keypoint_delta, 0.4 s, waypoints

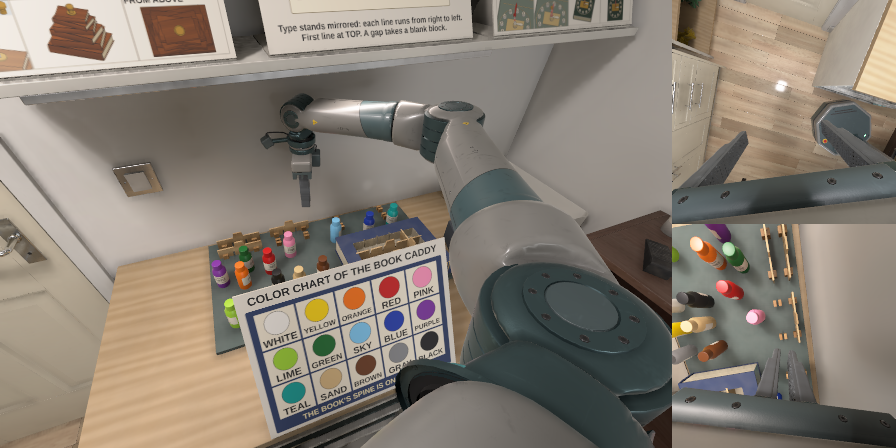R -86 534 694, -1 100 3, -4 -3 100, 13. L -655 363 -200, 0 100 0, 71 0 71, 128. Base. Head -45 42. Camera 695, 0 67 74, 100 0 0

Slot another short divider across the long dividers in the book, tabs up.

R443533510504501514486497511 L500500500 B500500500 E500500
